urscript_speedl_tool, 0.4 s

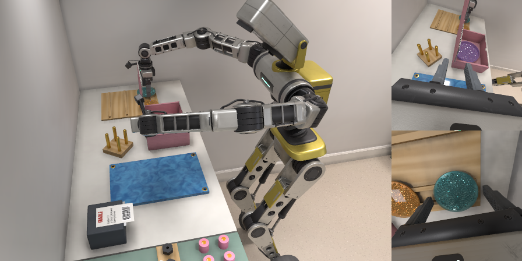R -257 899 1584, -5 100 -1, -29 0 96, 110. L -177 717 1026, -18 53 83, 98 0 21, 36. Base. Camera 934, 0 59 81, 100 0 0

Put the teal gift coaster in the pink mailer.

speedl(in_tool([-0.001, 0.000, 0.011, 0.00, 0.00, 0.00]), a=5) # right
rq_move(1) # right
speedl(in_tool([0.000, 0.000, 0.000, 0.00, 0.00, 0.00]), a=5) # left
rq_move(171) # left
set_base([0.000, 0.000, 0.000])
